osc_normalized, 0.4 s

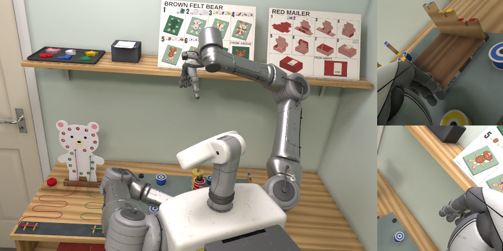R 532 -95 632, 0 0 -100, 100 0 0, 104, tips 9 -10 133, 25 112 135, 7 113 135, -11 113 131. L 395 -189 69, 0 1 -100, -75 66 1, 63, tips 12 -11 134, 26 -90 135, 7 -90 136, -11 -44 71. Base. Camera -502 352 1058, 81 -36 -46, -37 -93 7

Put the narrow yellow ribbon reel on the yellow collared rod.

[0.000, 0.008, 0.002, 0.000, 0.000, 0.000, -1.00, 0.000, 0.000, 0.000, 0.000, 0.000, 0.000, 0.000, 0.000, 0.000, 0.000, 0.000, 0.000, 0.001, -0.001, -0.013, 0.000, 0.000, 0.000, -0.22, 0.000, 0.000, 0.000, 0.000, 0.000, 0.000, 0.000, 0.000, 0.000, 0.000, 0.000, 0.000, 0.000, 0.000, 0.000]
